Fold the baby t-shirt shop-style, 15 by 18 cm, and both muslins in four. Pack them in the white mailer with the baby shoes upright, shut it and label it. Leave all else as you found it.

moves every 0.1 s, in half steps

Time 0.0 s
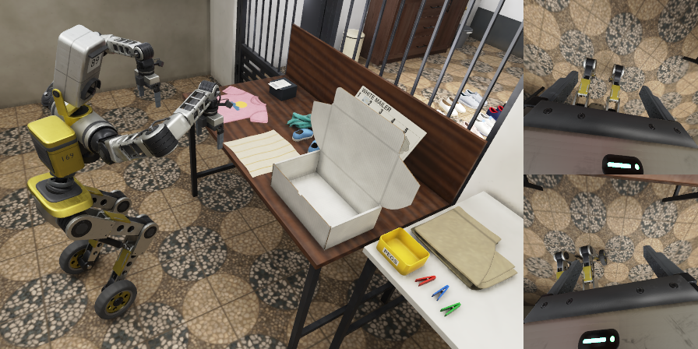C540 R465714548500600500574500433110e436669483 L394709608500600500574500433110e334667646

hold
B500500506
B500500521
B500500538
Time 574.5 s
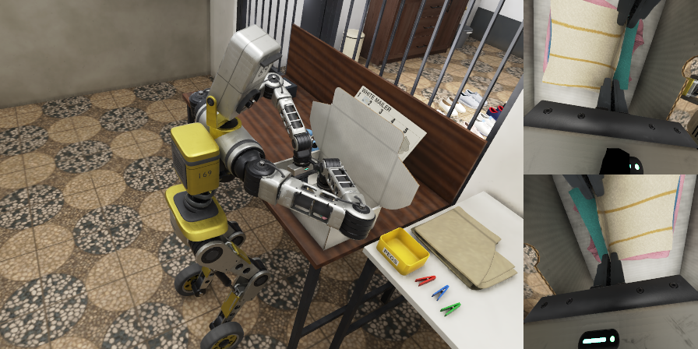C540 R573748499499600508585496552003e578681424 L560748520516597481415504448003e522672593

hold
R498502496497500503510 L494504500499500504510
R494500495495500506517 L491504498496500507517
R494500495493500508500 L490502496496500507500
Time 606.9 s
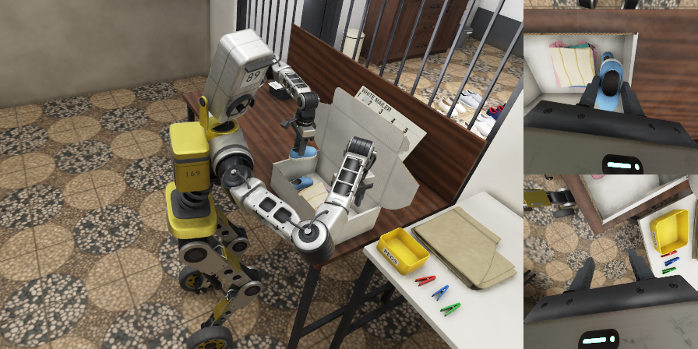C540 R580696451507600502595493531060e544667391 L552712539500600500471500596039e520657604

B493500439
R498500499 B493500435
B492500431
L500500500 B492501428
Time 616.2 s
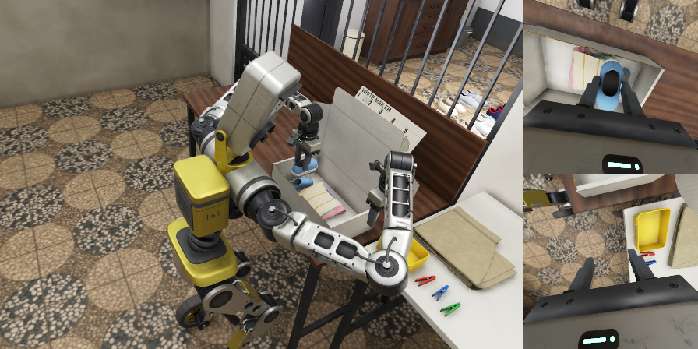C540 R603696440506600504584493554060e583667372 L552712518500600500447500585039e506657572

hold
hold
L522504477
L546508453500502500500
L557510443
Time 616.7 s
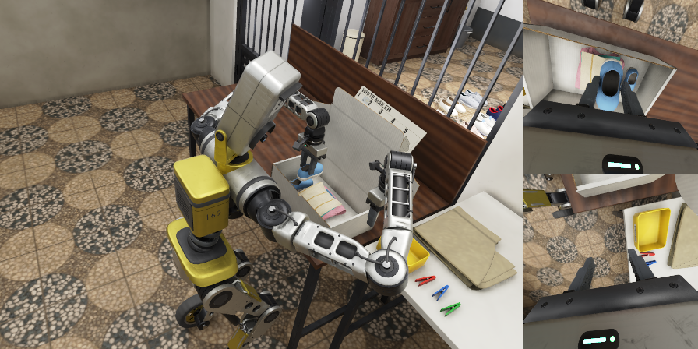C540 R602696440506600504584493554060e583667372 L557712513500600500448500585039e512657568

L556508445
L553508445e553500445
L554508444498502499500e548500444
L556508445e545504441
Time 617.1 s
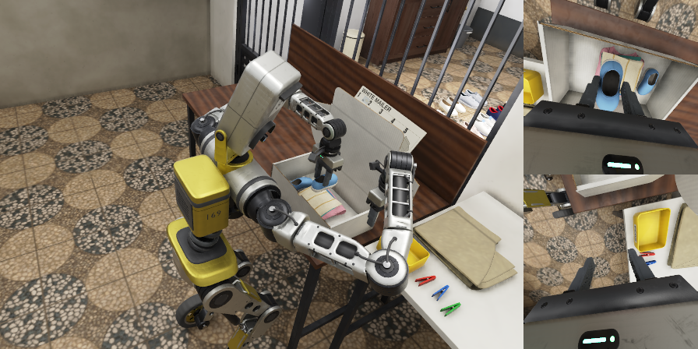C540 R602696440506600504584493554060e583667373 L571714499500600500449500586039e524658556

L554510446e542506439
L553510445501502498500
L553512448
L551534457
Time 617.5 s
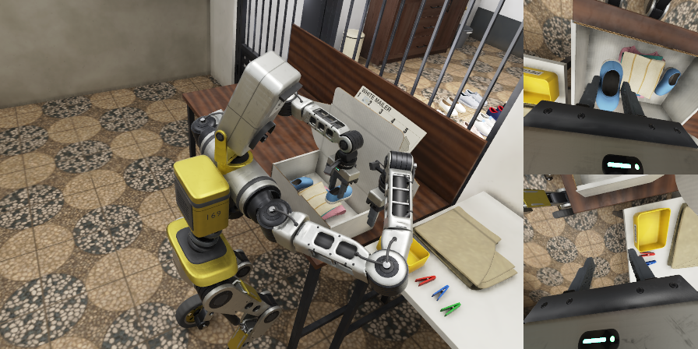C540 R602696440506600504584493554060e583667373 L581717489500600501450499586039e533660542

L542556470498500499500
L524566484
L508566497e508530494
L502566501e504530501
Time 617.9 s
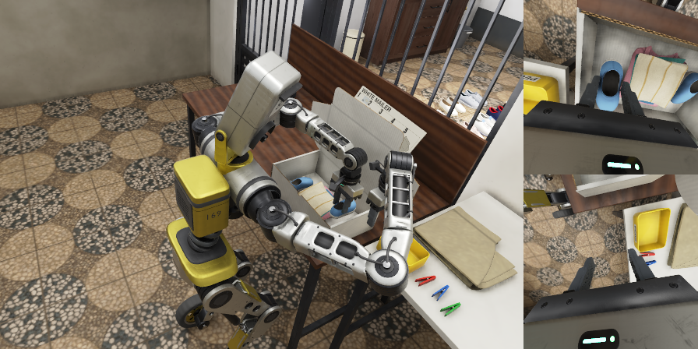C540 R603696440506600504584493554060e583667373 L587730485500600500450500586039e537668536

L500566500e503534503
L500566500e503534500
L500562500e503530497
L500548500e501526498
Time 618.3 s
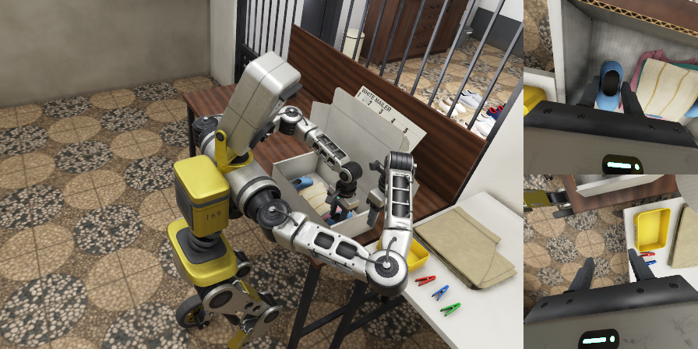C540 R603696440506600504584493554060e583667372 L587746485500600500450500586039e538675535

L500532500e501518498
L500526500e501514498
L498526499e501510498
hold
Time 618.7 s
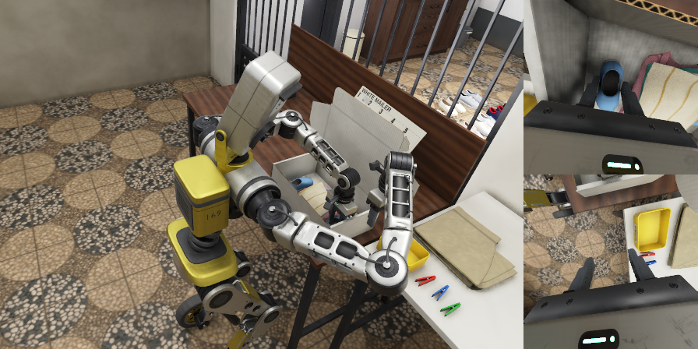C540 R603697440506600504584493554060e583667372 L587752485500600500450500586039e538679535

L500502500
hold
hold
L500502500
hold
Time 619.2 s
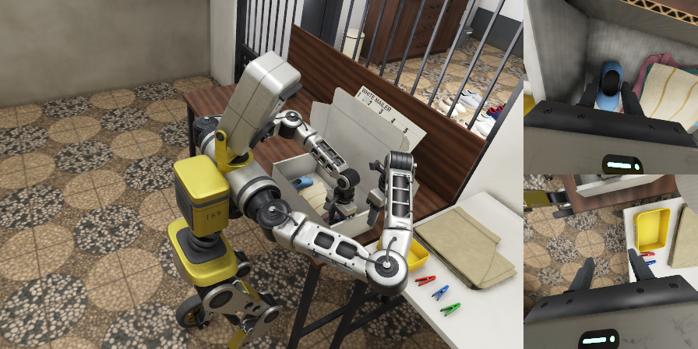C540 R603696440506600504584493554060e583667373 L587752485500600500450500586039e538679535

hold
L500502500500500500513
hold
hold
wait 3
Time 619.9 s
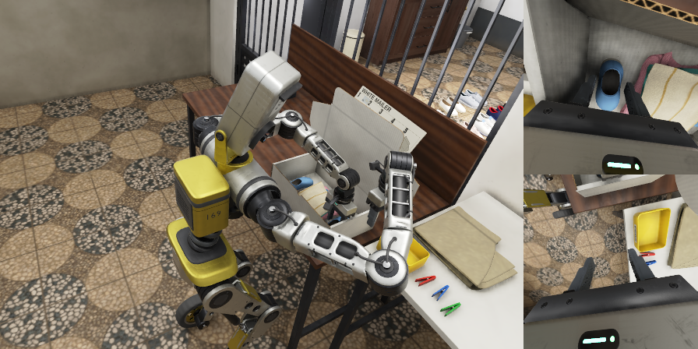C540 R602696440506600504584493554060e583667372 L587752485500600500450501586052e538679535

L499476502
L499450502
L502438501
L500442500
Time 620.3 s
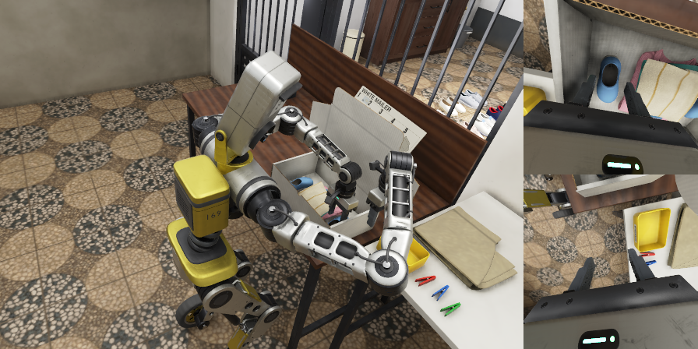C540 R602696440506600504584493554060e583667372 L587743485500600500450500586052e538675536

L499442502
L499442502
L497444503e495466503
L495446506e493464505
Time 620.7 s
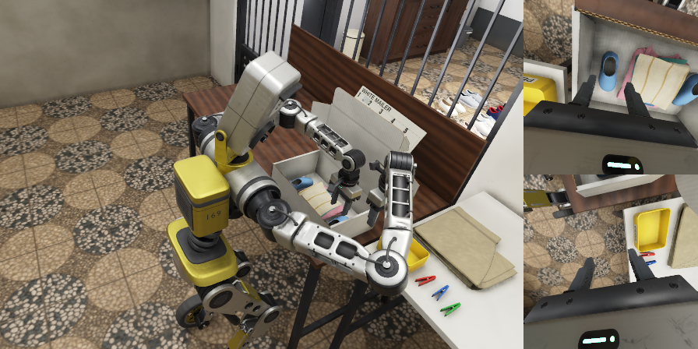C540 R602696440506600504584493554060e583667372 L587731485500600500450500586052e537668537

L488450514
L479458524
L475462529
L476462527
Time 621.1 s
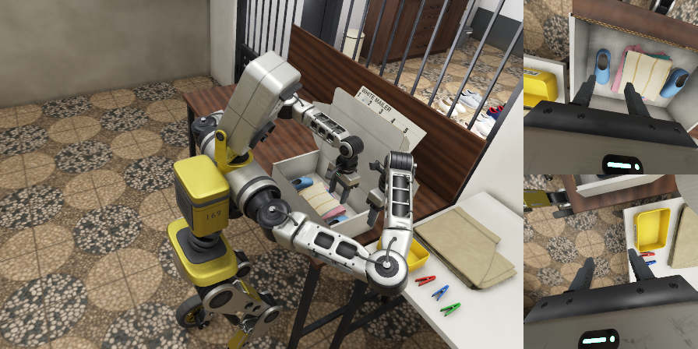C540 R602696440506600504584493554060e583667372 L583721490500600500450500586052e533663542

L486478517
hold
L500500500
hold
hold
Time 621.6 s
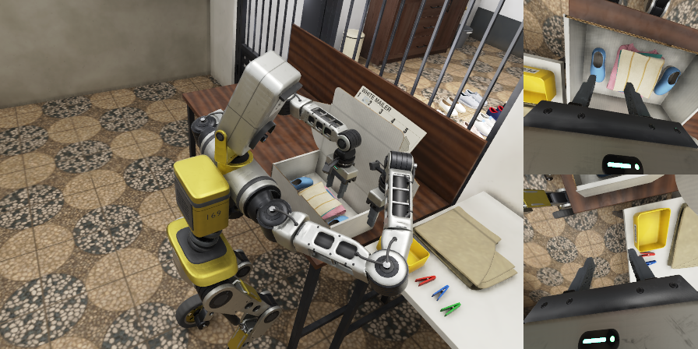C540 R603696440506600504584493554060e583667372 L581718492500600500450500586052e532661545

R500492500e500492500 L500492500e500488497
R500480500e500480500 L500480500e500476497
R500466500e502468501 L500466500e500466500
R500454500e502458501 L500456500e500458500
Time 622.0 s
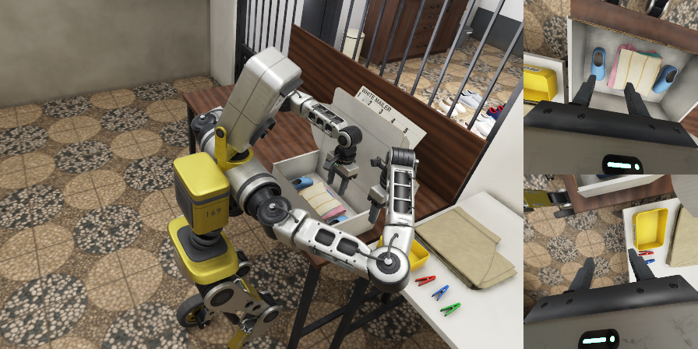C540 R603692440506600504584493554060e583663373 L581713492500600500450500586052e532656545

R500448500e502454501 L500448500e500454500
R500452500e500454500 L500450500e500454500
R500456500e500456500 L500454500e500454500
R500456500e500456500 L500456500e500456500
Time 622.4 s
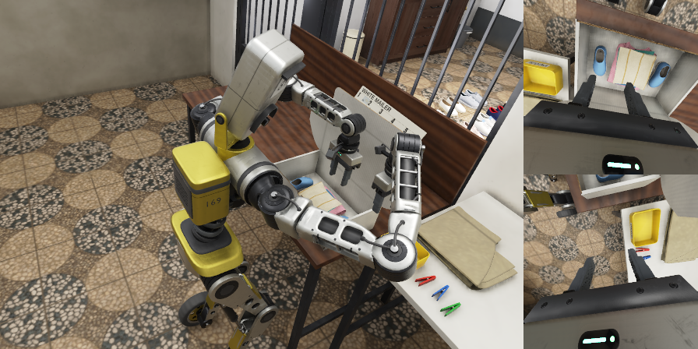C540 R603681440506600504584493554060e583653373 L581702492500600500450500586052e532646545

R500456500e500456500 L500456500e500456500
R500456500e500456500 L500458500e500456500
R500458500e500456500 L500458500e500456500
R500458500e498456499 L500458500e500458500
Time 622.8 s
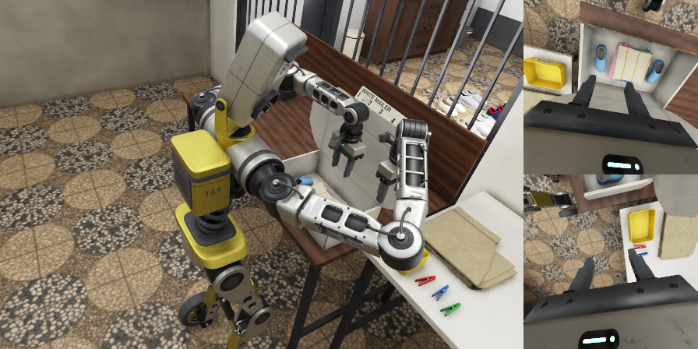C540 R603671440506600504584493554060e583643373 L581693492500600500450500586052e532636545

R500462500e498460499 L500462500e500460500
R500470500e500464497 L500472500e500466500
R500484500e498476496 L500484500e502478501
hold
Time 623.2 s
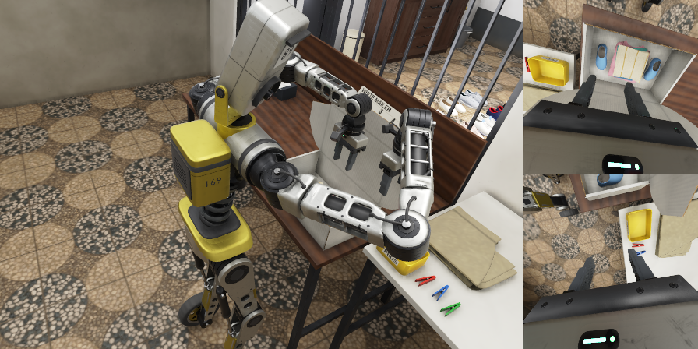C540 R603665440506600504584493554060e583636372 L581686492500600500450500586052e532629545

hold
hold
L500498500
hold
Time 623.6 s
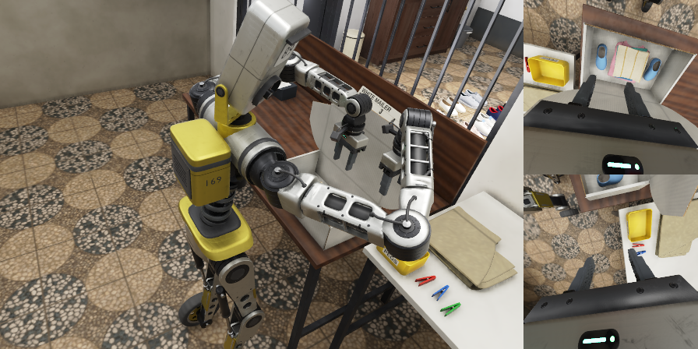C540 R602665440506600504584493554060e583636372 L581686492500600500450500586052e532629545

R501494511501500498500 L493496518497492500500
R499488528503500497500 L483490544494478500500
R499484541502500494500 L475488563494470500500
R499482544502502494500 L474486567493468502500
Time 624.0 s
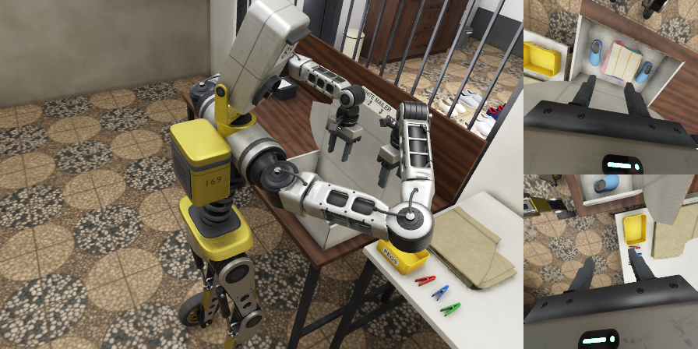C540 R602662447509599505584490554060e585634376 L577684502500600496436503577052e527629553

R502482541504502495500 L475486566493468502500e453492557
R502482541504500495500 L475488566493468502500e450492555
R502482541502500494500 L473488564493468502500e447496552
R500482543502500494500 L475486566493468502500
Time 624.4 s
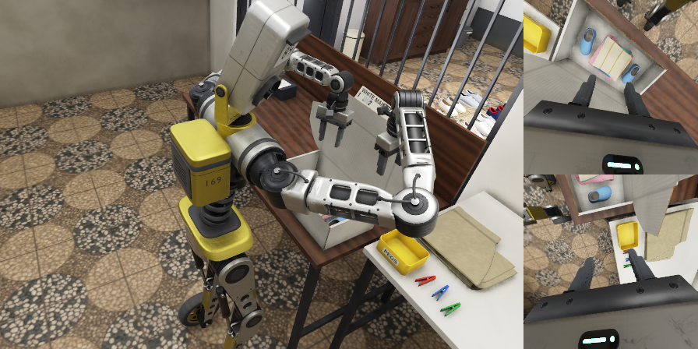C540 R603659456513599508584485553060e589631383 L571682516501600491419507558052e516628565

R499482541505502494500 L475486566494468500500
R500482540505502494500 L475486566494468500503
R502482541502500494500 L475486566492468501500
R500482543502500494500 L475486566492468501500e441500534
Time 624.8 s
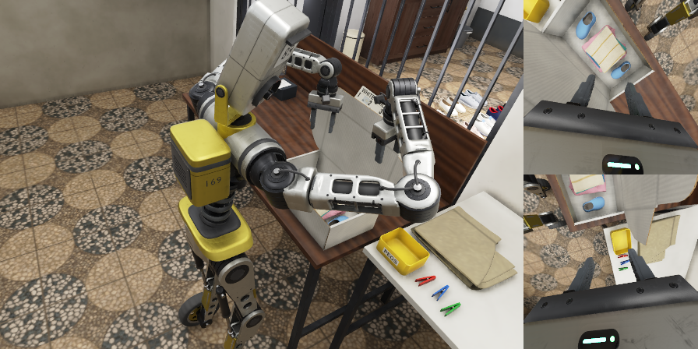C540 R603655465517598510583480552060e591627391 L566678530504599485407509536055e503629575

R500484543504500495500 L475488566493468502500e443498530
R500484540504500495500 L476486564493470502500e445504527
R502482541502502494500 L476486564493470502500e445506524
R500482543504502493500 L475488566494468500500e446504519
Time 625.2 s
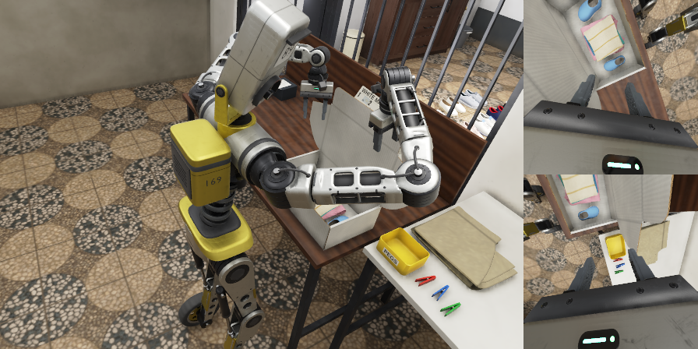C540 R603651474521597512583476551060e593624399 L560676545507598481401510513055e491630581

R500482543505500494500 L475488566494468500500
R500482540504500495500 L475486566493468502500
R502482541504500495500 L476486567493468502500
R500482543502500494500e497480534 L476488567494468500500
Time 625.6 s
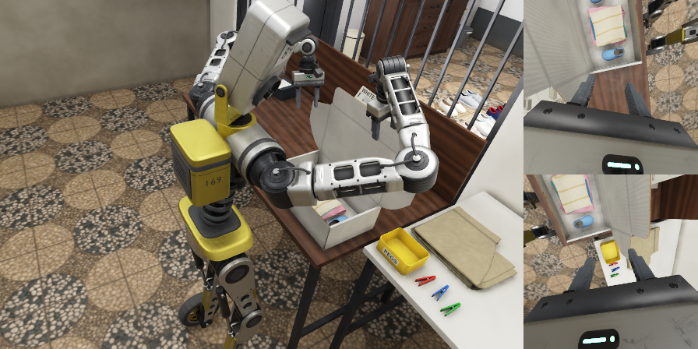C540 R603647483525596515582471550060e593621407 L555673559512597479401509488055e479631584

R506488542502500494500e497482534 L489494567489470501500
R516494546504500495500 L509502572480476499500
R525500548504500495500 L525510575477480496500
R526500546 L528512575477480496500
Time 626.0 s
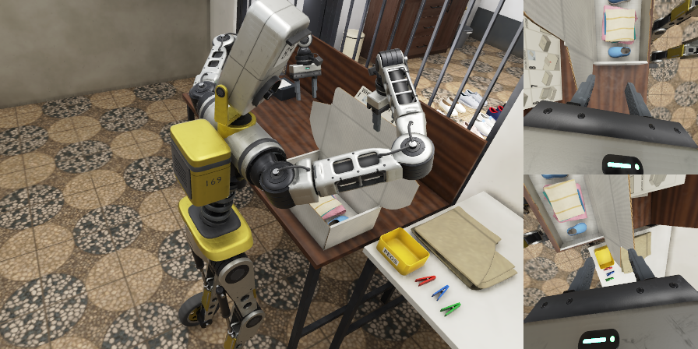C540 R606646493528594517581467549060e593618415 L557673575518593467405507468055e476635585

R523498547503500497500 L527510573476480497500e523510498
R523498547504500495500 L527508573476478497500
R523498547502500494500 L528508575477478496500
R523498547502500494500 L527510576477480496500
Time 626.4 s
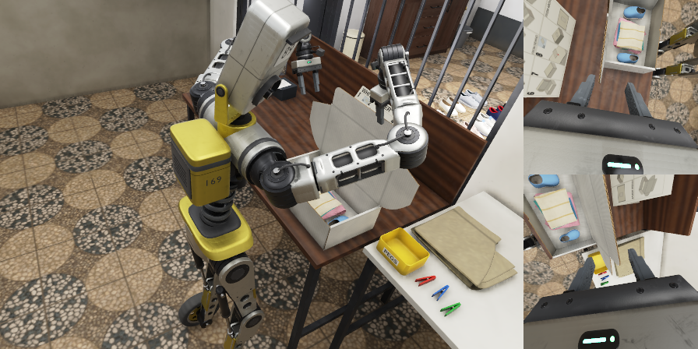C540 R611645503531593518580464549060e592618424 L562675592526585454412502453055e483638585

R517498536 L520508557483484498500
L510504525
L502498504
hold
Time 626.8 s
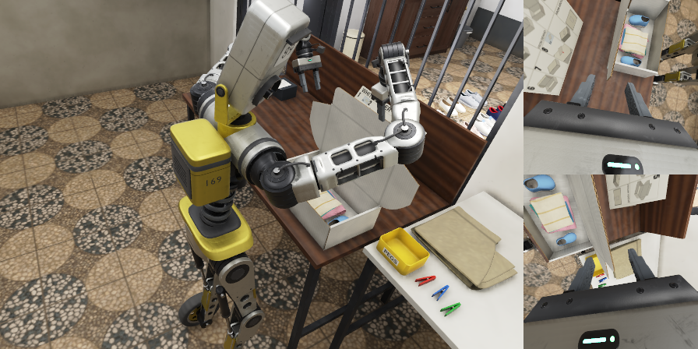C540 R613645506532593519579463548060e592618428 L564676597529582451414500449055e489639583

R500500500
hold
R502504501500500500490 L501504498500500500490
R502518507497502503500 L506516490
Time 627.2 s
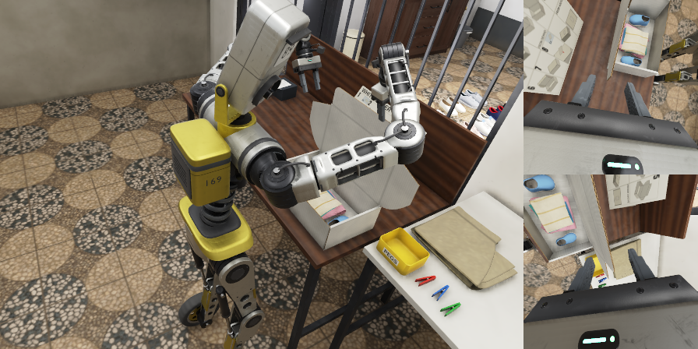C540 R613646507532593519579463548050e592618428 L564677596529582451414500449044e489639583

R504534514496502507480 L510530482501502498481
R506540518496502507500 L511538478
R505540515496502507494 L511536478498502499493
R502544507495502509500 L512536476
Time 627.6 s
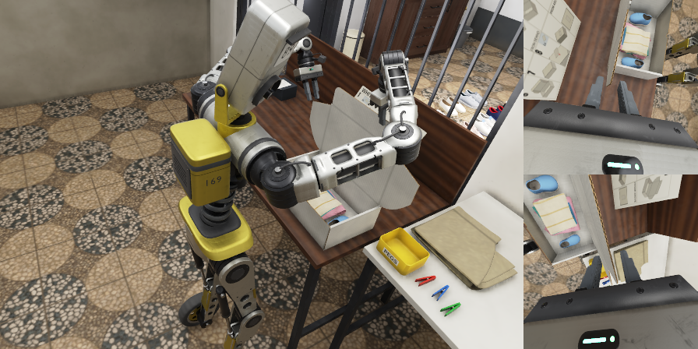C540 R614654510527595515582469548034e592621432 L567684592529582450413500450027e488643584

R502546501492500512494e502516510 L514536478500500500493e501508498
R500548500493500515500 L514536478
R498542499493500515485 L511532481501500498489
R498528499492500512500 L506520487
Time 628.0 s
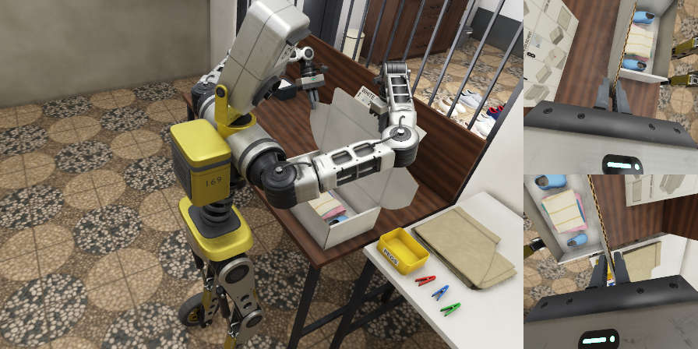C540 R614664510516598509585481549013e593626435 L570692587529582451413501450008e488645584

R496512499494500510500 L503506497500500500500
R496502499496500507500 L500500500
hold
hold
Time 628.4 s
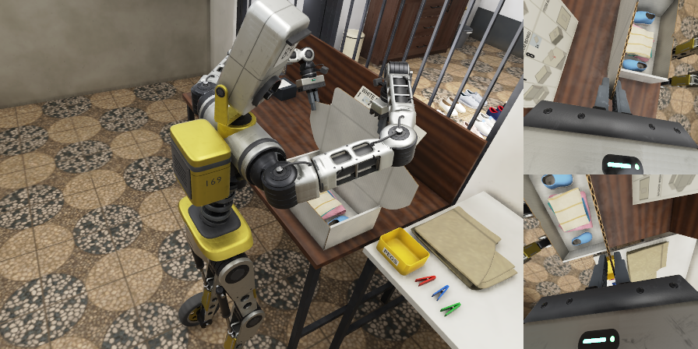C540 R613665510512599507586486550013e593627437 L570692587529582451413501450008e488646584

R500500500503500497495
R495502496507500485500
R488502492514500475500
R488504492518500468500
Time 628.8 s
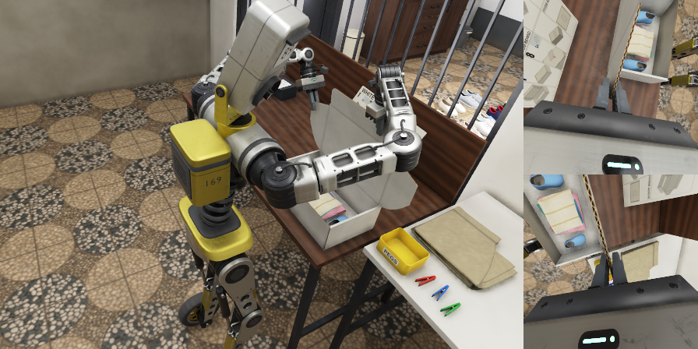C540 R612665509525596514583471548008e594627432 L570692587529582451413501450008e488646584

R492506493518500468500
R494508495519500469500e504496459
R494510495519500469497
R494512495518500468506
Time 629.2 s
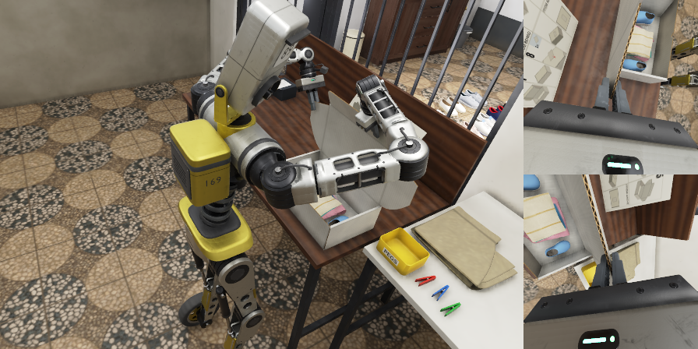C540 R609666507546585527573447543005e595626423 L570692587529582451413501450008e488646584

R497512497519500466490
R497512497518500468500
R500508500511500481504
R503500500505502491506
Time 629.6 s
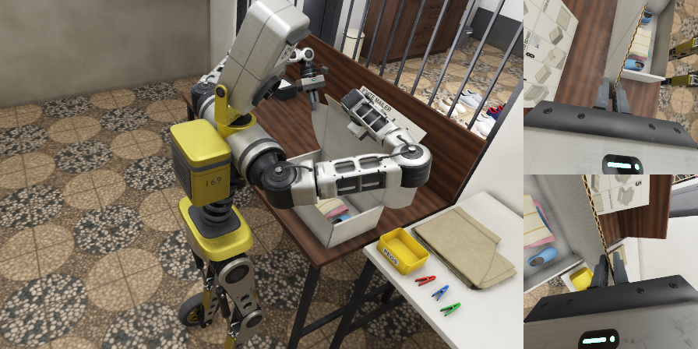C540 R609667507560572535563431536011e596627419 L570692587529582451413501450008e488646584

hold
hold
R500500500500500500500
hold
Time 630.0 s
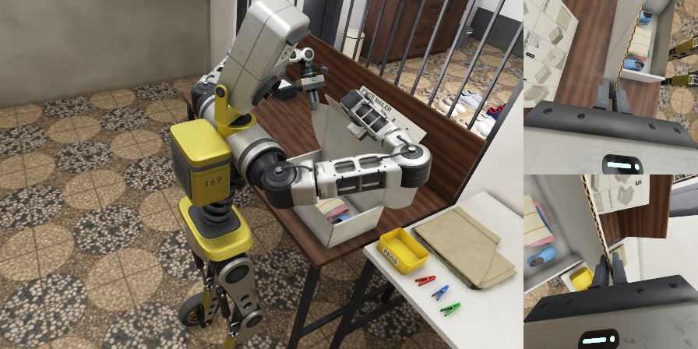C540 R609668507560573534563431536008e596627419 L570692587529582451413501450008e488646584

hold
R498504499507500485500
R495506496516500472500
R494508495520500467500
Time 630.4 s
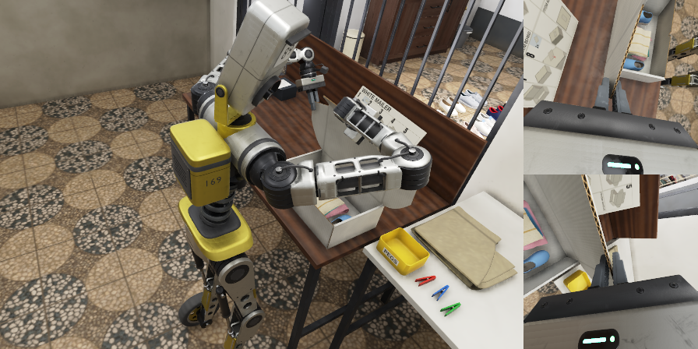C540 R608668506568562539553421531009e596628418 L570692587529582451413501450008e488646584

R495510496520500467500
R497510497519500466500
R497512497519500466500
R497512497520500467500e504522514
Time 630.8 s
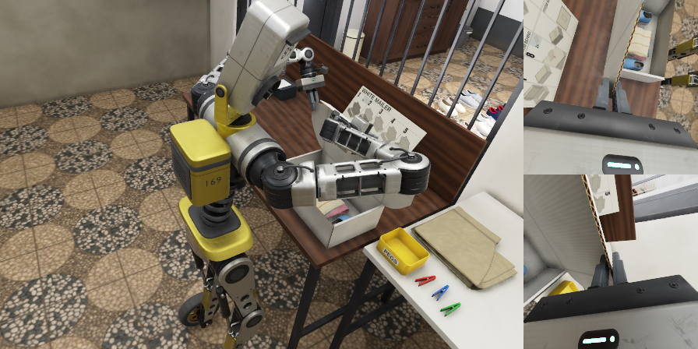C540 R607670506579540546535409520008e597633418 L570692587529582451413501450008e488646584

R498512499520500467500
R498512499519500466500
R498512499518500470500
R498508499511500481500
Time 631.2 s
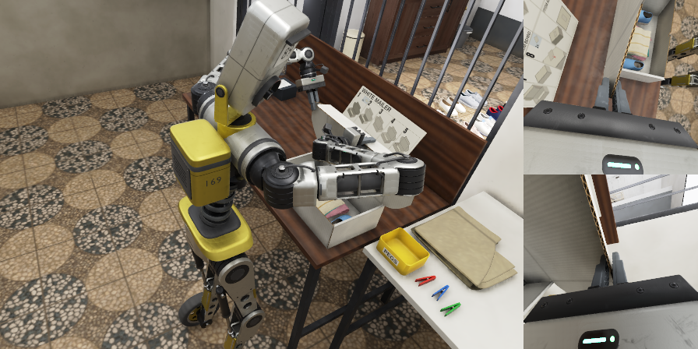C540 R606671505585514550513401507008e598639422 L570692587529582451413501450008e488646584

hold
hold
hold
R502506501508502488500
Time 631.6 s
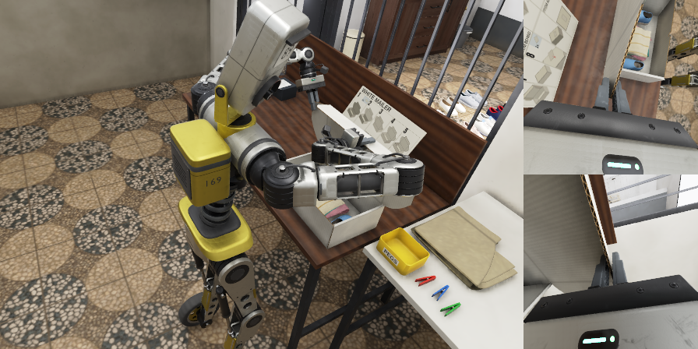C540 R606672505586511550510401505008e598640423 L570692587529582451413501450008e488646584

R500510500515502476500
R500510500516500472500
R500510500516500472500
R500510500516500472500e498546514 Le500498500
